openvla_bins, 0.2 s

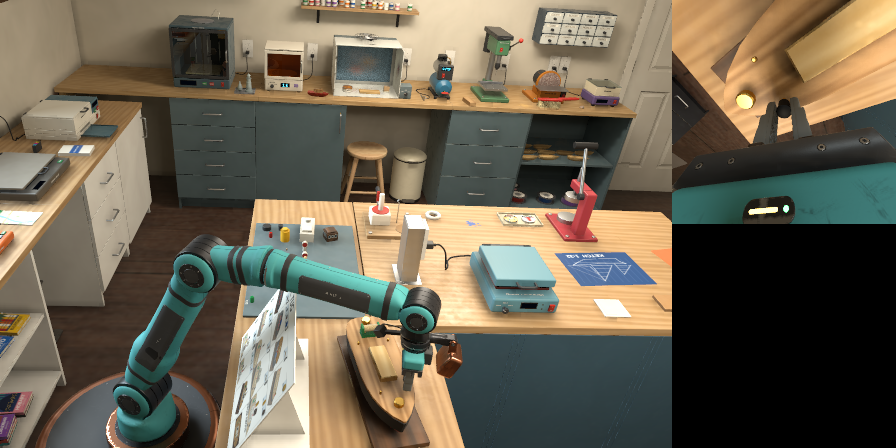R 175 386 1353, -6 86 50, 12 -49 86, 19. Base. Camera 1127, 6 -86 -51

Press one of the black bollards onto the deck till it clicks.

128 131 130 128 128 128 23 128 128 128
